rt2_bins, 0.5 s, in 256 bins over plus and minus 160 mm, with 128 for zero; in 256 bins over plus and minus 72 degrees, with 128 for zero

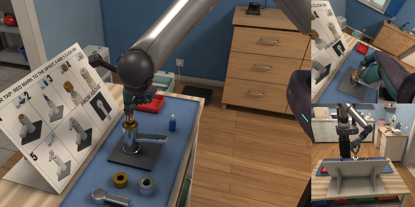R 602 13 178, 26 -9 -96, -22 -98 4, 10, tips 15 32 124, 24 56 125, 6 58 126, -10 40 62, -21 39 56. Base. Camera 477 631 614, 7 -83 -56, -100 -8 0

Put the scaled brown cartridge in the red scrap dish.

0 120 50 113 128 128 128 255 128 128 128 127 127 127 128 128 128 128 128 126 127 129 126 128 128 128
